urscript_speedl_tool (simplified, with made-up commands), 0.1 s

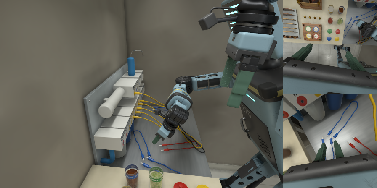R 61 536 674, -45 85 25, 48 -1 88, 26. L 193 132 331, -13 99 4, 32 0 95, 110. Base. Camera 693, -1 38 93, 100 3 0

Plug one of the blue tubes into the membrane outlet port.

right: speedl(in_tool([-0.121, -0.002, 0.188, -0.11, 0.00, 0.13]), a=5)
right: rq_move(196)
left: speedl(in_tool([0.000, 0.000, 0.000, 0.00, 0.00, 0.00]), a=5)
left: rq_move(0)
set_base([0.000, 0.000, 0.00])
